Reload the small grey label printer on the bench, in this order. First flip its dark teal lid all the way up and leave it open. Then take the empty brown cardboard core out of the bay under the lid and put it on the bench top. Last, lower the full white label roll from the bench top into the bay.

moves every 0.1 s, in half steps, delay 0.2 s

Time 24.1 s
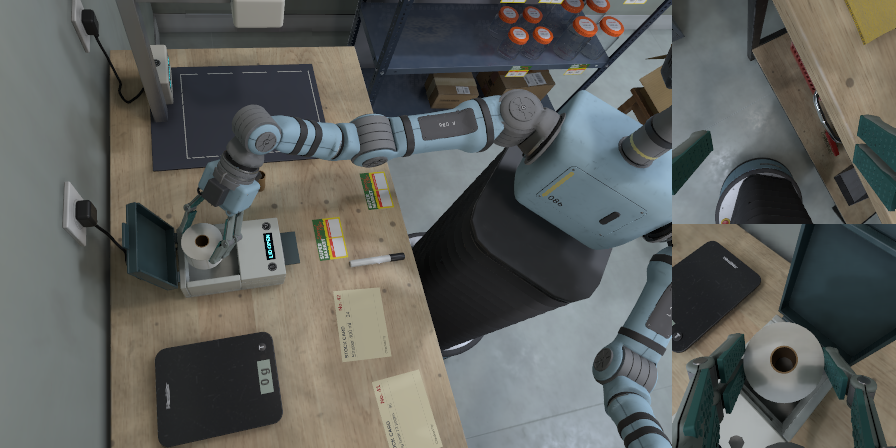C563 R478687326464579451419500559071e551664373 L637710222471594483407476529120e680690274

R500546500505500496500
R501552502
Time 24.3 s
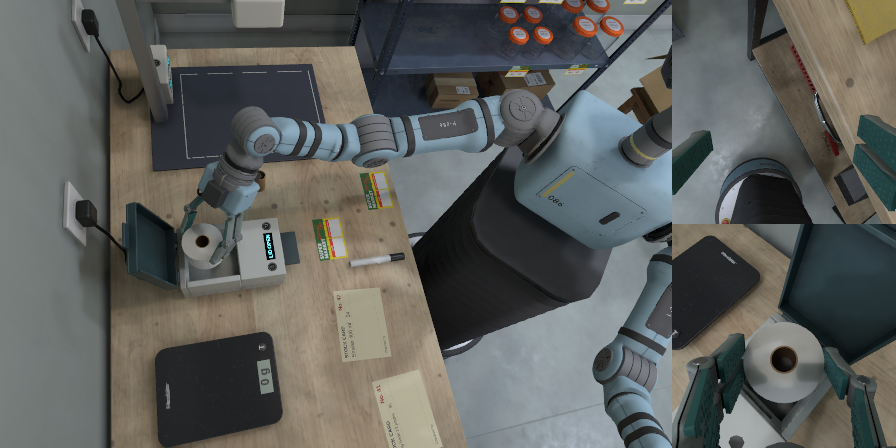C563 R478688327465580452419500559071e551664373 L637710222471594483407476529120e680690273

R501546502
R503536500
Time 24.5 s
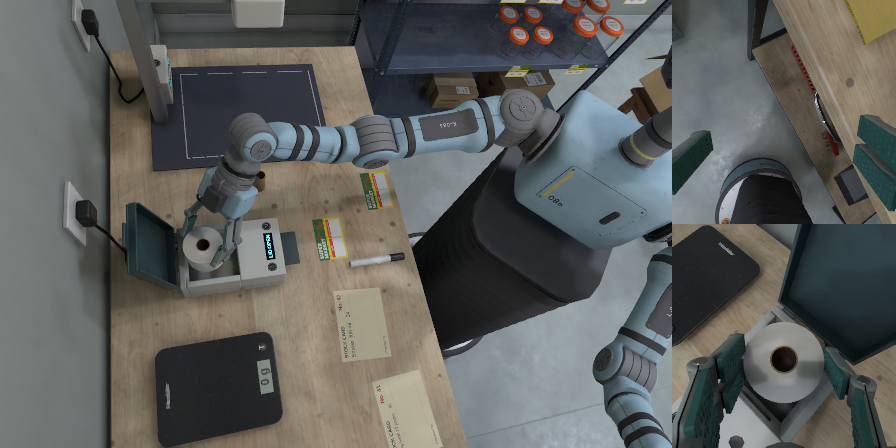C563 R478694327466582453419500559071e551666372 L637710222470594483407476529120e680690273

R503528500
R503522500
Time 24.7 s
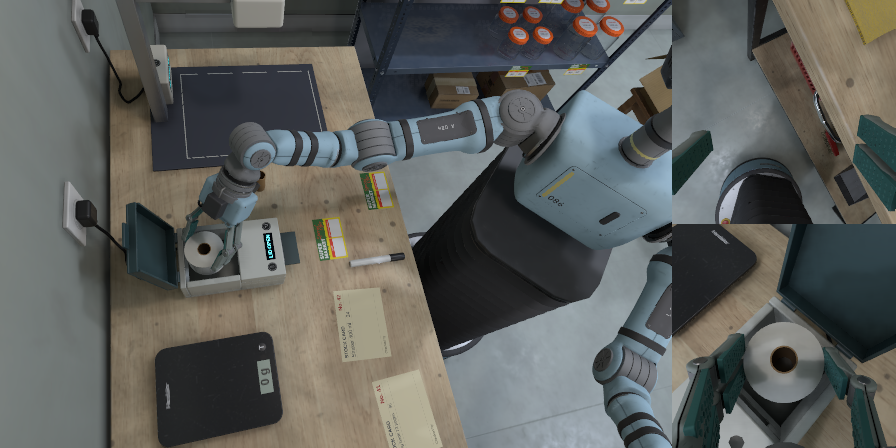C563 R478698327466582454419500559071e552668373 L637710222471594483407476529120e680690273

R501520502
R500516500
